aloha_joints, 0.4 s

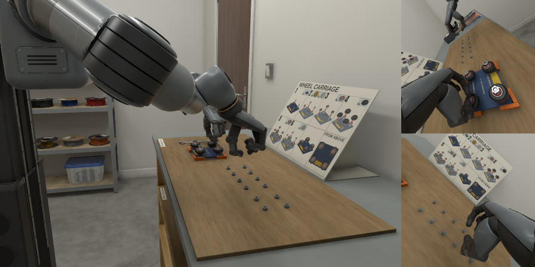R joints 38 60 -70 124 20 -63 73, 509 -110 998, 0 0 -100, 98 19 0, 8, tips 17 29 108, 25 64 109, 6 43 75, -13 40 66. L joints 15 61 -31 107 84 -57 -45, 502 242 949, 1 1 -100, -33 94 1, 1, tips 16 -33 107, 25 -57 109, 6 -45 63, -13 -42 57. Torso joints 809. Base. Camera 243 -835 1243, 19 95 -23, 98 -19 0
[0.267, 1.064, -0.544, 1.861, 1.467, -0.992, -0.787, 0.01, 0.016, -0.033, 0.107, 0.025, -0.057, 0.109, 0.006, -0.045, 0.063, -0.013, -0.042, 0.057, 0.672, 1.054, -1.214, 2.158, 0.352, -1.102, 1.271, 0.09, 0.017, 0.029, 0.108, 0.025, 0.064, 0.109, 0.006, 0.043, 0.075, -0.013, 0.040, 0.066, 0.809, 0.000, 0.000, 0.000]

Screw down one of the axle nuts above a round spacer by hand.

[0.589, 0.901, -0.687, 1.516, 1.706, -1.532, -1.618, 0.00, 0.019, -0.041, 0.104, 0.024, -0.050, 0.105, 0.006, -0.045, 0.063, -0.013, -0.043, 0.056, 0.673, 1.054, -1.213, 2.156, 0.355, -1.100, 1.269, 0.09, 0.017, 0.028, 0.108, 0.025, 0.064, 0.109, 0.006, 0.043, 0.075, -0.013, 0.040, 0.067, 0.809, 0.000, 0.000, 0.000]
